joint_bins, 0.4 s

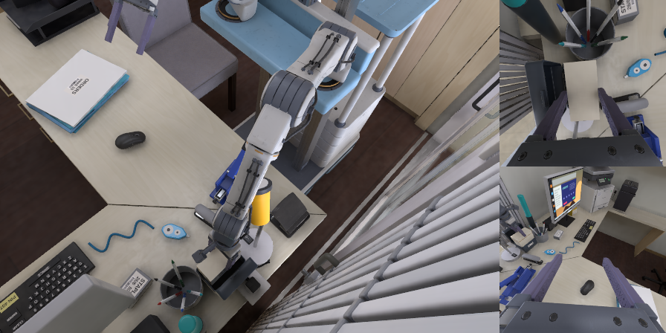R joints 20 -6 145 100 32 49, 674 -190 1219, 77 28 -57, 38 -92 5, 80. L joints 16 63 76 4 31 161, 830 328 902, 17 1 -99, 0 -100 0, 59. Torso joints 823. Camera 940 487 1855, -35 -28 -89, -71 71 5

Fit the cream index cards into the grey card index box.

128 128 128 128 128 128 255 128 149 116 129 119 126 157 128
